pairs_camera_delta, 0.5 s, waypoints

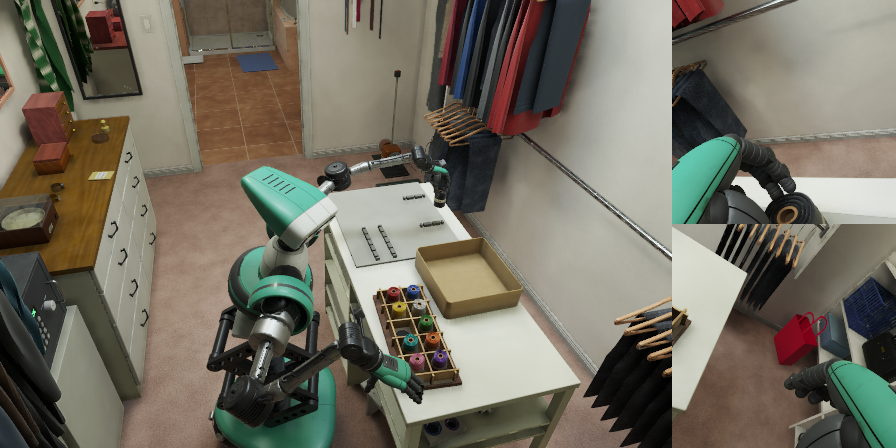R 135 398 1151, 0 80 60, 100 1 -1, 96, tips 15 -12 123, 21 106 124, 4 106 125, -13 107 122, -28 104 102. L 446 -137 2018, 17 88 44, -73 41 -54, 35, tips 15 -20 124, 23 -70 125, 7 -71 125, -10 -41 62, -22 -40 56. Base. Camera 1293, 0 -80 -60

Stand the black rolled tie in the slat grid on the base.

R: position x=+0 y=+0 z=+0 rotation rx=+0.0 ry=+0.1 rz=+0.0 | L: position x=-44 y=+66 z=-108 rotation rx=-0.3 ry=+12.0 rz=+9.6 grip=-2 thumb thumb_x=+0 thumb_y=-1 thumb_z=+0 index index_x=+1 index_y=+0 index_z=+0 middle middle_x=+0 middle_y=+0 middle_z=-1 ring ring_x=+0 ring_y=+0 ring_z=+2 little little_x=+1 little_y=+0 little_z=+2 | base forward=+0 left=+0 turn_left=+0.0
